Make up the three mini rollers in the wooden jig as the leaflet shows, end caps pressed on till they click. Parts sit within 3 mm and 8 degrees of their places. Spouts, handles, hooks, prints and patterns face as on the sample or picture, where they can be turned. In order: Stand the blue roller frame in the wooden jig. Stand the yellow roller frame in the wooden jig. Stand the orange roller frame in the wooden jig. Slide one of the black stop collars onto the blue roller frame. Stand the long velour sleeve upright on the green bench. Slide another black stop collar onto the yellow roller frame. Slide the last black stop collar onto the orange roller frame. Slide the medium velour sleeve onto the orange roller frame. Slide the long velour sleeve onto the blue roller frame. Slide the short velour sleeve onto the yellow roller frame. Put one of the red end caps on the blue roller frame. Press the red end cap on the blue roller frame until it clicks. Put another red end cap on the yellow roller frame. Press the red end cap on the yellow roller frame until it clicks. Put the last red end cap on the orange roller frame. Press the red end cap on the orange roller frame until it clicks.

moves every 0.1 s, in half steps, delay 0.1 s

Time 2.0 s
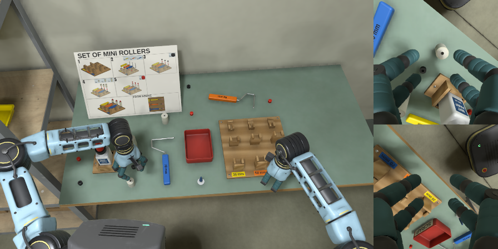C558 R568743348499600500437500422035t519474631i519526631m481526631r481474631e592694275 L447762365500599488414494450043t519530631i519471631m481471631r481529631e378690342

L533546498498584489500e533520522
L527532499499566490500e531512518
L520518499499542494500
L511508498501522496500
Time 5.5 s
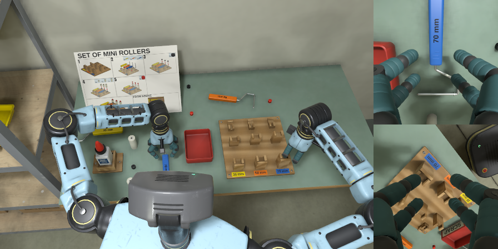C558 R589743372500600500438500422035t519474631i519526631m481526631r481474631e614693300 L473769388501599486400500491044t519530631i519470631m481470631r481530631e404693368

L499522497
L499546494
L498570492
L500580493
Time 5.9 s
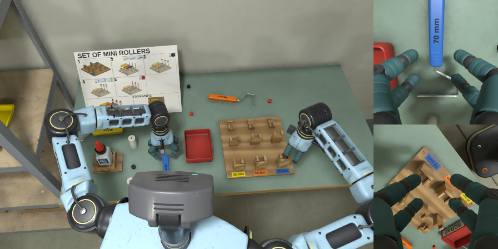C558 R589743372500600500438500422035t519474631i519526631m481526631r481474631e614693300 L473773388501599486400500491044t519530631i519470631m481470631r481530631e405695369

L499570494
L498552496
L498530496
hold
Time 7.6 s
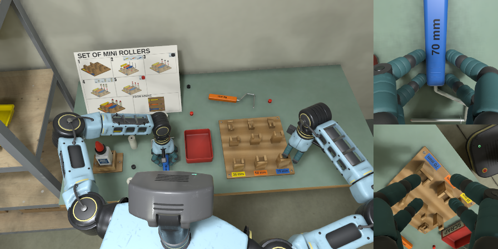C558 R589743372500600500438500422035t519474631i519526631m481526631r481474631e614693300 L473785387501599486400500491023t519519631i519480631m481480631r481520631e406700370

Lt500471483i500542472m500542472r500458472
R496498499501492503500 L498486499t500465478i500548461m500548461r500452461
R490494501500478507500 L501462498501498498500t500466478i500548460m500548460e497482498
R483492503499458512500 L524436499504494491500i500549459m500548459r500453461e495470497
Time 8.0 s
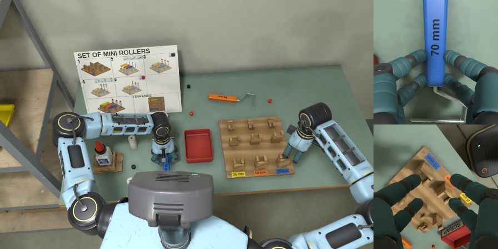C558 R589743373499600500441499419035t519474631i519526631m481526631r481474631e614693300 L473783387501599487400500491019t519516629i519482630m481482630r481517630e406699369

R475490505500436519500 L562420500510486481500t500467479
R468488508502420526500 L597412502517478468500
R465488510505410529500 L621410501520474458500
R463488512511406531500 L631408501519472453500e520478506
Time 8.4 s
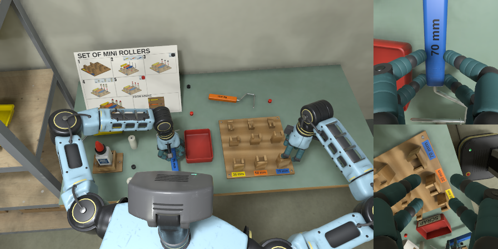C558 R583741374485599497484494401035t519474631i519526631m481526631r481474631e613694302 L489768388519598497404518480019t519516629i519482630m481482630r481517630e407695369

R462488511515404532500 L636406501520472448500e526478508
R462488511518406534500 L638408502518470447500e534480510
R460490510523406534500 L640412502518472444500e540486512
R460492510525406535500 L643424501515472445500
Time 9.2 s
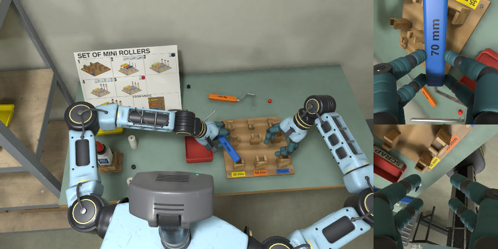C558 R570738379454588491573532440035t519474631i519526631m481526631r481474631e611698308 L533747390564574523436567463019t519516629i519482630m481482630r481517630e421693374

R460492510544416539500e491518521 L538496497
R457492510548418539500e491516518 L514498497
R459492511551420539500
R459492511553424540500
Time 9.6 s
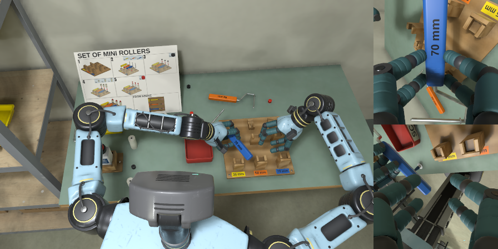C558 R565737380442580489581556482035t519474631i519526631m481526631r481474631e609701311 L536746390567570525440571462019t519516629i519482630m481482630r481517630e424695374

R462492511554428538500
R466494508549438535500
R472494506542454528500
R481496504528470519500
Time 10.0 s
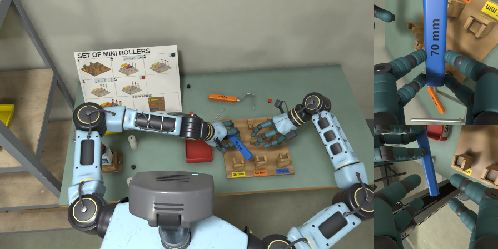C558 R559736382431571487566570528035t519474631i519526631m481526631r481474631e608705313 L536746390567570525440571462019t519516629i519482630m481482630r481517630e424695374

R487498501515484510500 Lt500468480i500549458
hold
R497498498
hold
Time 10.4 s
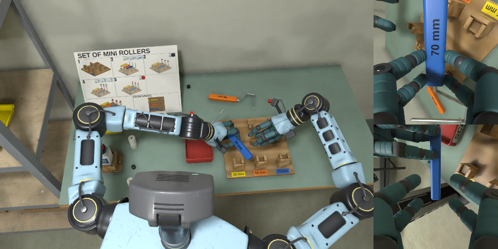C558 R558735382429569487561570537035t519474631i519526631m481526631r481474631e607706314 L536746390567570525440571462019t519516629i519482630m481482630r481517630e424695374

hold
R482514495
R464530496497500501500
R448546492
R442550490
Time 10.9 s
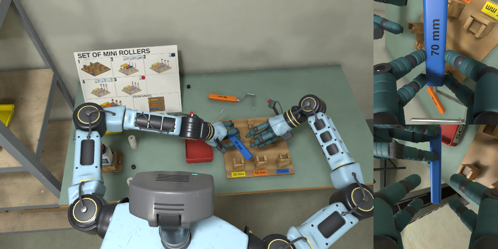C558 R552740382429568486561571536035t519474631i519526631m481526631r481474631e607708315 L536746390567570525440571462019t519516629i519482630m481482630r481517630e424695374

R447546489498500499500
R459536490
R474522492
hold
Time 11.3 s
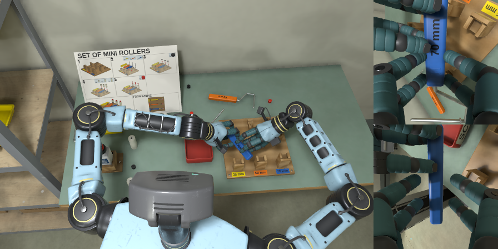C558 R546746381429569485561571536035t519474631i519526631m481526631r481474631e606711315 L536746390567570525440571463019t519516629i519482630m481482630r481517630e424695374

hold
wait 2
Rt500512500i500488500m500488500r500512500
hold
Rt500512500i500488500m500488500r500512500
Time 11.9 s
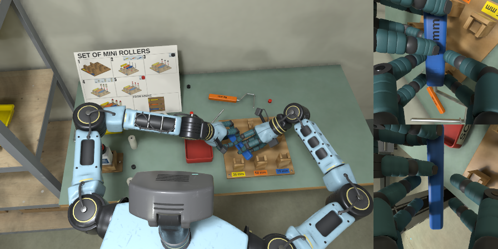C558 R546746381429569485561571536021t519482631i519519631m481519631r481481632e606711315 L536746390567570525440571463019t519516629i519482630m481482630r481517630e424695374

Rt500510496i500484494m500484494r500516494
Rt500520489i500469482m500469482r500531482
Rt500525485i500462474m500462474r500537475 Lt500468481m500548458
Ri500464476m500464476r500536476
Rt500528483i500459469m500459469r500541469
Rt500530481i500457465m500457465r500543465
Ri500456464m500456464
Rr500544464
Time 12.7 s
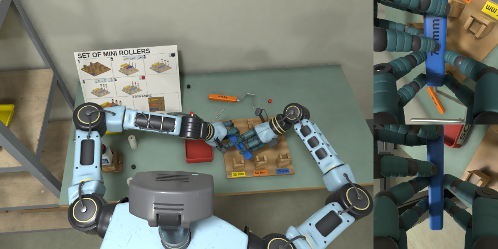C558 R546747381429569485561571536012t519486630i519514631m481514631r481486630e606711315 L536746390567570525440571462022t519518630i519480631m481480631r481518630e424695374

Rt500530481
Ri500456463m500456463 Lt500475488i500541472m500541472r500461474
Lt500491497i500516494m500516494r500485494
Lt500501500i500499500m500499500r500501500
Lt500503500i500497500m500497500r500503500
Lt500505500i500496500m500496500r500505500
Lt500511501i500490500m500490500r500511501
Lt500510501i500490500m500489500
Li500493500m500493500
Li500497500
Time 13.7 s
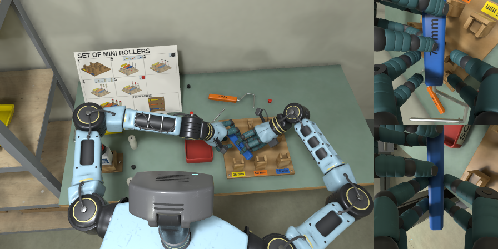C558 R546746381429569485561571536012t519486630i519514631m481514631r481486630e606711315 L536746390567570525440571462041t519528631i519471631m481471631r481528631e424695374

hold
L495496497
L486484493
L469472489
L445458485499500504500e451472487
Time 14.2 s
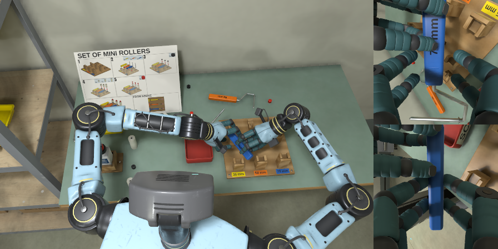C558 R546747381429569485561571536012t519486630i519514631m481514631r481486630e606711315 L535745390567570525440571462044t519530631i519470631m481470631r481530631e422694374

R501498498501500498500 L420454487499500509500e435464479
R517502504503506488500 L396468498494500520500e427464473
R541506510505512474500 L378490510490500529500e424474469
R574512518509520458500 L374508520488500536500e433484470
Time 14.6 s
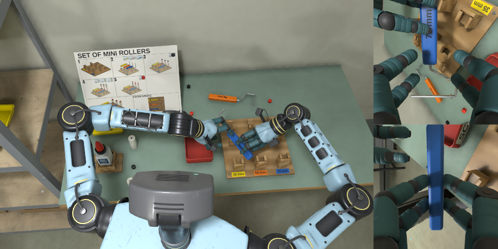C558 R547747381431571487564569535012t519486630i519514631m481514631r481486630e607710314 L522739389563574524436567461044t519530631i519470631m481470631r481530631e410689370

R603518525514528442500 L381516524488500536500e446490474
R622522530519536431500 L403516520490500529500
R632524532523542426500 L428514515492498523500
R632526532526542428500 L457510507
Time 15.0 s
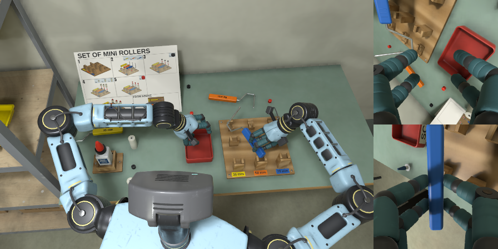C558 R564751386455589502586543527012t519486630i519514631m481514631r481486630e610705310 L504742393549585520426552458044t519530631i519470631m481470631r481530631e402688366

R624526530529540435500 L479504503499500509500
R600522526525532447500 L493502500499500504500
R574516518521526461500
R544508510514514476500
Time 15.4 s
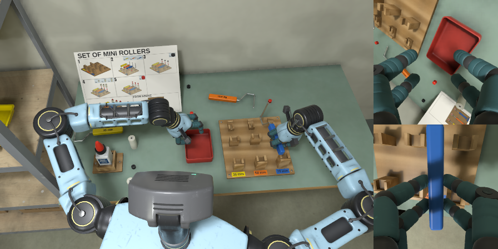C558 R586755391492597522599506509012t519486630i519514631m481514631r481486630e612703306 L500743393544588519423548457044t519530631i519470631m481470631r481530631e401687366

R521504504
R504500501503502495500
hold
R498498499
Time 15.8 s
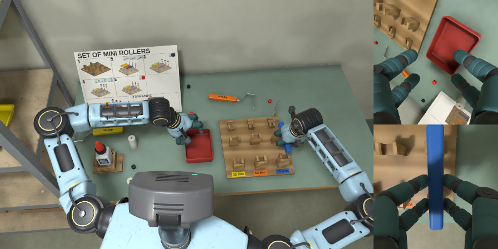C558 R588756392498597525600500506012t519486630i519514631m481514631r481486630e612703305 L500743393544588519423548457044t519530631i519470631m481470631r481530631e402687366

hold
R498510499501500498500
R497528501501502496500e496500509
R497546501
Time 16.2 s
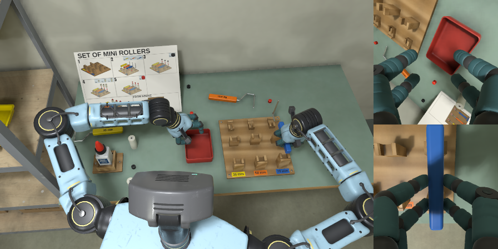C558 R588758393499597525600500506012t519486630i519514631m481514631r481486630e612703305 L500743393544588519423548457044t519530631i519470631m481470631r481530631e402687366

R497554501
R498550499
R499540497i500455462m500455462r500544463
R499528497
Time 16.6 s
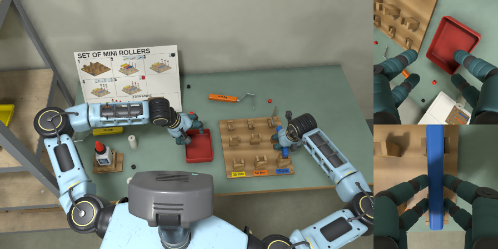C558 R588767393500597525600498505012t519486630i519514631m481514631r481486630e611705306 L500743393544588519423548457044t519530631i519470631m481470631r481530631e402687366

hold
R498504499501500498500 L497498498
hold
hold
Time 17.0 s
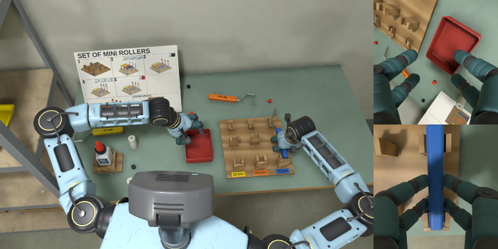C558 R588768393501597525600498505012t519486630i519514631m481514631r481486630e611706306 L500743393544588519423548457044t519530631i519470631m481470631r481530631e401687366

hold
Rt500523487i500463474m500463474r500537475 L478504505497494501500
Rt500508497i500485494m500485494r500514494 L453512512492486502500
R497496498t500499500i500501500m500501500r500499500 L420522524484476502500
R497492498t500497500i500503500m500503500r500497500 L391528531481470504500
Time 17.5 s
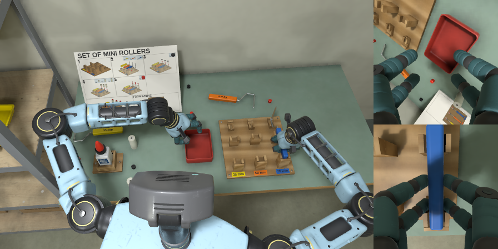C558 R589768393501597526600498505014t519485630i519515631m481515631r481485631e611706306 L494744395542589518426545451044t519530631i519470631m481470631r481530631e398689364

R497478498t500496500i500505500m500505500r500496500 L370532536478464505500
R498458499t500491501i500509500m500509500r500491500 L361536540475460505500e433522449
R499434497t500491501i500509500m500509500 L355538541474456507500e444518451
R499416497t500494501i500506500m500506500 L354540543476456508500
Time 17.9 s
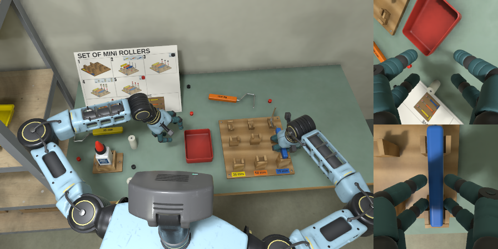C558 R588764393501597526600498505026t519479630i519521631m481521631r481479631e612704306 L476749401538591515436538433044t519530631i519470631m481470631r481530631e386693355

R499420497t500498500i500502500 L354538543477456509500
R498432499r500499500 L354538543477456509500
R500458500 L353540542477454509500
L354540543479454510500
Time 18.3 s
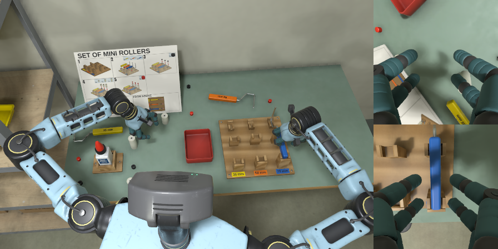C558 R588751393501597526600498505034t519475631i519525631m481525631r481475631e612701306 L449757409531595510456523413044t519530631i519470631m481470631r481530631e380696348

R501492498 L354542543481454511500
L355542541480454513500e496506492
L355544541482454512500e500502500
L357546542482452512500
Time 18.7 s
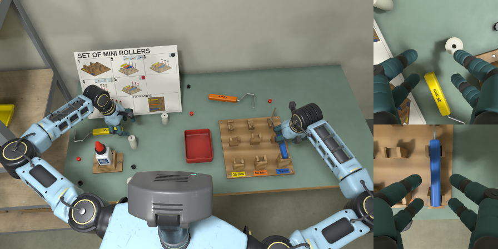C558 R588750393501597526600498505034t519475631i519525631m481525631r481475631e612701306 L426764416523597506479511403044t519530631i519470631m481470631r481530631e378698346

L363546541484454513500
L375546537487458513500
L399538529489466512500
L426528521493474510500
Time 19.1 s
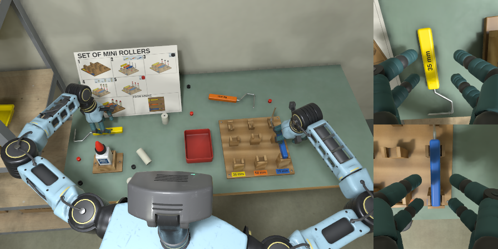C558 R588750393501597526600498505034t519475631i519525631m481525631r481475631e612701306 L407771422517598502500502400044t519530631i519470631m481470631r481530631e379699348

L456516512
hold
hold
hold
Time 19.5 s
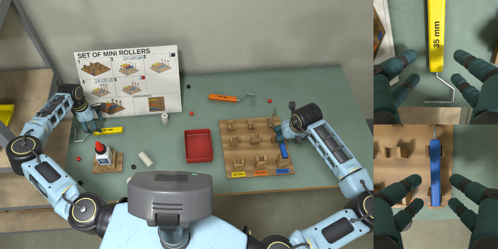C558 R588750393501597526600498505034t519475631i519525631m481525631r481475631e612701306 L399774424514599501509500400044t519530631i519470631m481470631r481530631e380700349

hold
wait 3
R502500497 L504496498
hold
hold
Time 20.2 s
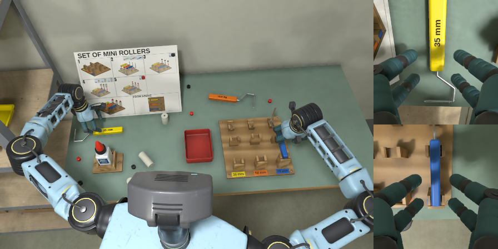C558 R588750393501597526600498505034t519475631i519525631m481525631r481475631e612701306 L399774424514599501509500400044t519530631i519470631m481470631r481530631e380700349

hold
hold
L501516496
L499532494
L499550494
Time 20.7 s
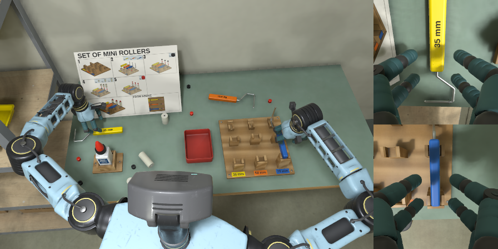C558 R588750393501597526600498505034t519475631i519525631m481525631r481475631e612701306 L399775424514599501509500400044t519530631i519470631m481470631r481530631e381701350

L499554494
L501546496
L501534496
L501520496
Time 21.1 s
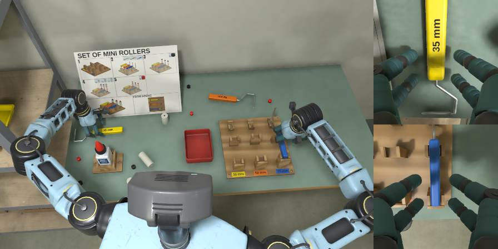C558 R588750393501597526600498505034t519475631i519525631m481525631r481475631e612701306 L399783423514599501508500400044t519530631i519470631m481470631r481530631e382703351

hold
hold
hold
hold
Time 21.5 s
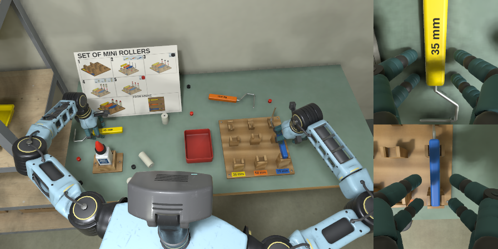C558 R588750393501597526600498505034t519475631i519525631m481525631r481475631e612701306 L399785423514599501509500400044t519529631i519470631m481470631r481530631e382703351

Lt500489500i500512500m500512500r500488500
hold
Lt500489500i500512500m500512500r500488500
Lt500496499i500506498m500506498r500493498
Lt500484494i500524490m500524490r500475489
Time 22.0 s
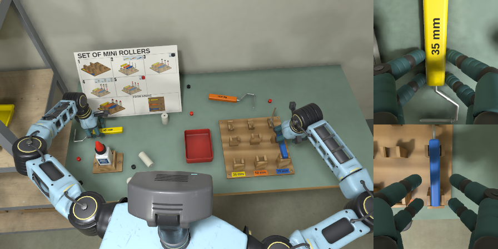C558 R588750393501597526600498505034t519475631i519525631m481525631r481475631e612701306 L399785423514599501509500400023t519519631i519480631m481480631r481519631e382703351

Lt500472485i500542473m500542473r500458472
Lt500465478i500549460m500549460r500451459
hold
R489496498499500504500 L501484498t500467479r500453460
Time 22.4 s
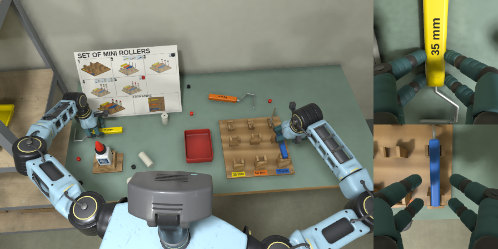C558 R588750393501597526600498505034t519475631i519525631m481525631r481475631e612701306 L399785423514599501509500400019t519517629i519482630m481482630r481517630e382703351

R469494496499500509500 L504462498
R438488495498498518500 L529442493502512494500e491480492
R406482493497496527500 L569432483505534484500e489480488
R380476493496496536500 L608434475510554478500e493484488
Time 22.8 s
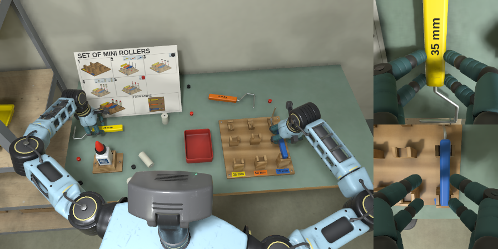C558 R578749393491597524599508506034t519475631i519525631m481525631r481475631e611700307 L405776422518598501499502400019t519516629i519482630m481482630r481517630e380701349

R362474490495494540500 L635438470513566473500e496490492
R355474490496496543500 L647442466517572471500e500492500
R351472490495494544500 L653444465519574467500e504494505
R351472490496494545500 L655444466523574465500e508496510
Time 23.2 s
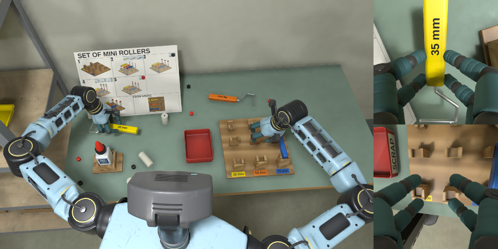C558 R554744392468593521595530508034t519475631i519525631m481525631r481475631e609701312 L429767417534594500462514409019t519516629i519482630m481482630r481517630e379699348

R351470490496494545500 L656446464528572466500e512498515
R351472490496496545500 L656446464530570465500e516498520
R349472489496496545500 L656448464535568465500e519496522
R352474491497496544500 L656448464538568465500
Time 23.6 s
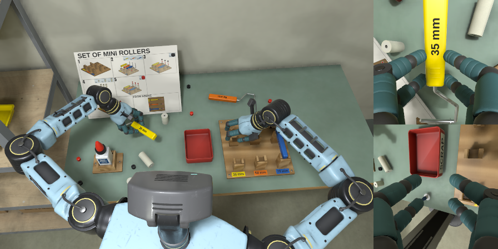C558 R532740391449584518586550510034t519475631i519525631m481525631r481475631e604704318 L451760413548588499437534430019t519516629i519482630m481482630r481517630e381699350

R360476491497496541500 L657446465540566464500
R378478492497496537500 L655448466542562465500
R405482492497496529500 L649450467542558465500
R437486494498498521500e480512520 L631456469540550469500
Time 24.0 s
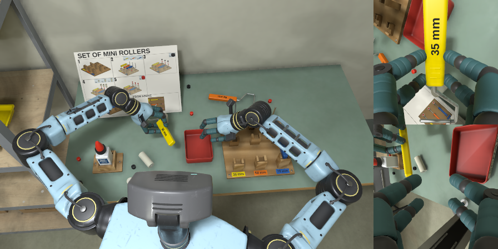C558 R511737390433573515574566510034t519475631i519525631m481525631r481475631e599708325 L476751408563577498427559465019t519516629i519482630m481482630r481517630e386699356

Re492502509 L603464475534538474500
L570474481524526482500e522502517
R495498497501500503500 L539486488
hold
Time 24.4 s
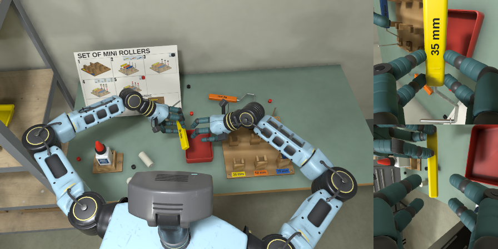C558 R507736389429569515571570510034t519475631i519525631m481525631r481475631e598708326 L490746405571570497430571488019t519516629i519482630m481482630r481517630e390700359

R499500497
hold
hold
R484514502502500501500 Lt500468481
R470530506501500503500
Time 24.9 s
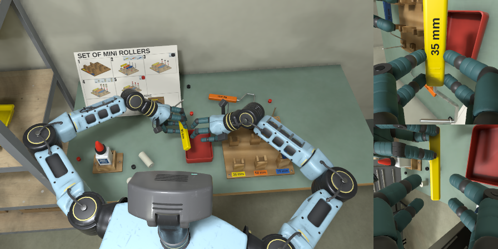C558 R507736389429569515570570510034t519475631i519525631m481525631r481475631e598708326 L490746405572570497431571489019t519516629i519482630m481482630r481517630e390700359

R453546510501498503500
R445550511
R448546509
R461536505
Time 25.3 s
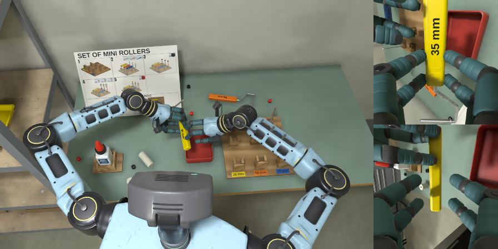C558 R499743391428568514569571511034t519475631i519525631m481525631r481475631e593712330 L490747405572570497431571489019t519516629i519482630m481482630r481517630e390700359

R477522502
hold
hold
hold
